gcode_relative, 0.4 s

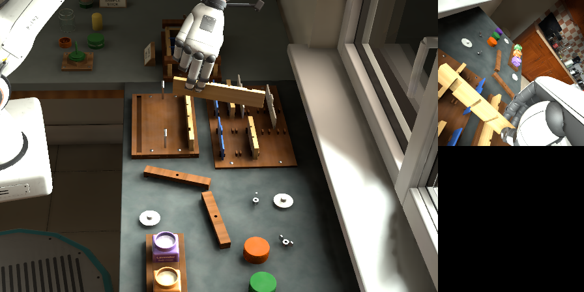R 579 118 135, -23 9 -97, -41 -91 2, 6, tips 21 52 176, 34 80 178, 9 80 177, -14 60 80, -31 60 72. Base. Camera 195 -1233 1131, 24 72 -65, 96 -28 5

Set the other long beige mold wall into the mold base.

G91 G1 X-45.0 Y26.8 Z-1.2 A0.5 B0.5 C-28.2 S0.0
